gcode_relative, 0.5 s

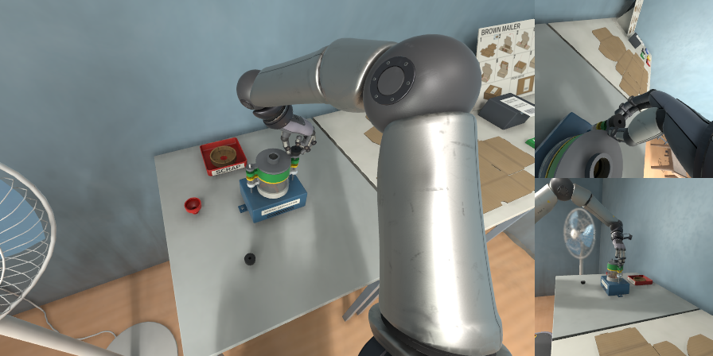R 529 -274 171, 1 -1 -100, -17 -99 1, 19, tips 12 22 105, 20 53 105, 5 53 105, -8 36 47. Base. Head -22 48. Camera 125 -30 580, 62 -26 -74, -38 -92 0

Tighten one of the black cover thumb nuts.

G91 G1 X0.1 Y0.1 Z-0.4 A0.3 B-0.1 C-19.2 S3.9
M100 (thumb) 0.8 1.3 -0.5
